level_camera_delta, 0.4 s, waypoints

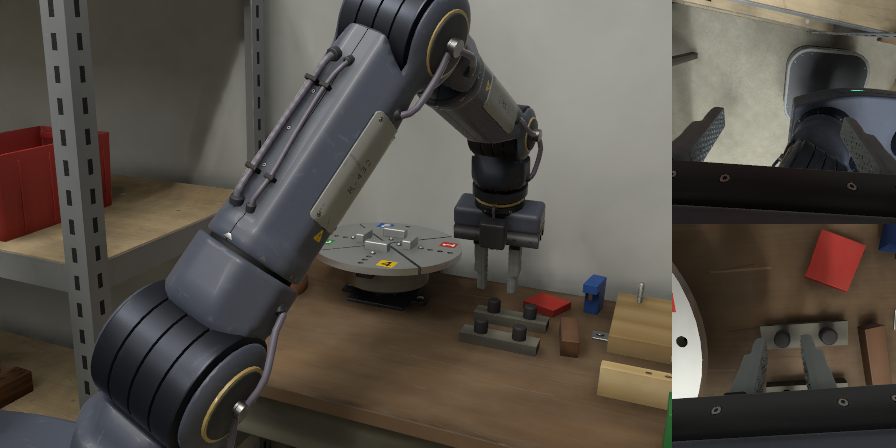R 229 352 928, 10 97 22, 91 0 -41, 31. L -509 163 839, 0 100 0, 94 0 -33, 110. Base. Camera 414, 0 28 96, 100 -1 0

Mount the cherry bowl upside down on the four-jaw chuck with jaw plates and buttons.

R499523502500500500500 L500500500500500500500 B500500500
